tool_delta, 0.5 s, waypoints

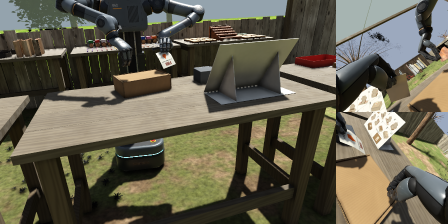R -228 232 1224, -1 99 14, 79 9 -61, 0, tips 16 40 123, 24 52 125, 6 50 124, -13 51 121. L -37 201 1372, -3 50 -87, 1 87 50, 0, tips 17 -41 122, 24 -53 124, 6 -53 125, -13 -50 120. Base. Camera 1249, -2 39 92, 100 4 0

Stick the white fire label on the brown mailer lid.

R500500500t501504499i500498499m500500499r500500500 L620451576500493496500t503487495i499510496m500506497r500500500 B500500500
